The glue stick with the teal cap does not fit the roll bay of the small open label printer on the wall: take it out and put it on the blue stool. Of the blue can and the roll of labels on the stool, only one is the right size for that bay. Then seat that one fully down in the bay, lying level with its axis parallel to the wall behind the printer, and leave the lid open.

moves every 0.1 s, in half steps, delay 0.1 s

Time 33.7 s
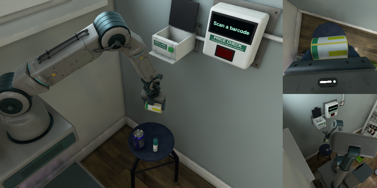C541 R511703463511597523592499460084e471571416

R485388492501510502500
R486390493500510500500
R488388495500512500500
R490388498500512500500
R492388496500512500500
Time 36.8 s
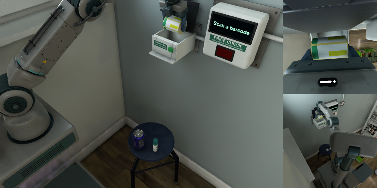C541 R535613494518597519573500432084e455556429

R502544499
R500548500
R500550500
R499550498
R499548498
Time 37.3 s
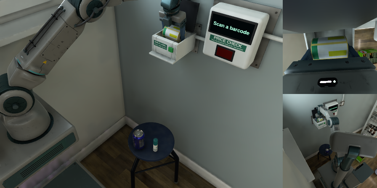C541 R535626494518597519573500432084e456558429

R499542498
R500534500
R502522499
R500514500
R499506498
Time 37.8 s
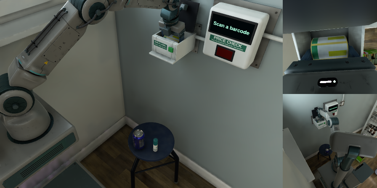C541 R535635494518597519573500432084e457559429

hold
hold
hold
R500500500500500500510
R500500500500500500507
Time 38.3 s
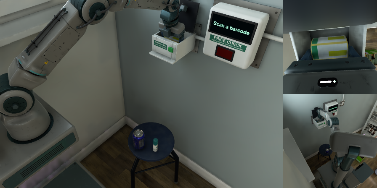C541 R535635494518596519573500432093e457559429

hold
hold
R500494500
R500482500
R499462498
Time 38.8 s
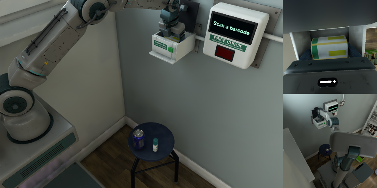C541 R535633494518597519573500432091e457559429

R497442497
R496428495
R491422492
R481424480498500501506e481468477
R465432464
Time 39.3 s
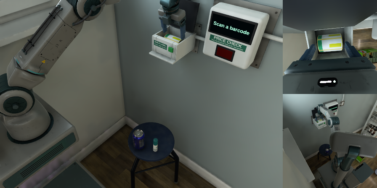C541 R533617492518597519573500432097e453553426

R451444444500500500506
R439456436
R438464435500500500505
R444472440
R456478453
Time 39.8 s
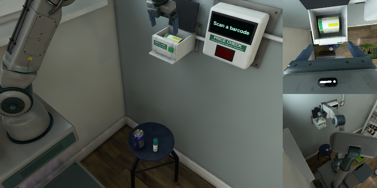C541 R519605477518596519573500432108e439537413

R469484469
R482492481
hold
R499498498
hold
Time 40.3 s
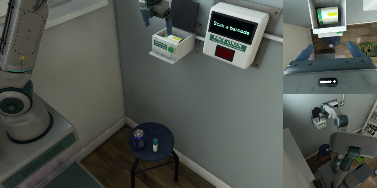C541 R515603472518597519573500432108e433533410

hold
hold
hold
hold
hold
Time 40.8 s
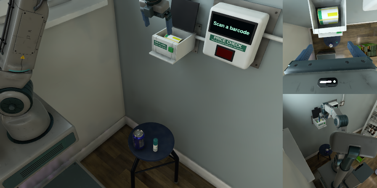C541 R515603472518597519573500432108e433533410

hold
hold
hold
hold
hold
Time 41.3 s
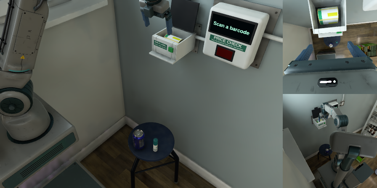C541 R515603472518597519573500432108e433533410

done
